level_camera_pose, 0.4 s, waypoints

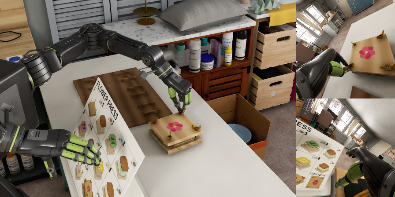R -193 604 667, 42 91 3, 90 -42 7, 96, tips 15 -12 123, 21 106 124, 4 107 125, -13 107 122, -28 105 102. L 95 801 1174, 11 99 -7, -85 12 51, 0, tips 15 -41 124, 16 -54 125, 6 -44 67, -10 -40 59, -21 -39 53. Base. Camera 870, -2 54 84, 100 4 0
R452651417542591503590458507096t500500500i500500500m500500500r500500500l500500500 L524700543511599493415512551000t500500500i500500500m500500500r500500500l500500500 B500500500

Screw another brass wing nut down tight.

Rt499500500l499500500 L527700547511599493415513551000t501486495i502513495m500499496r499498498l500499499
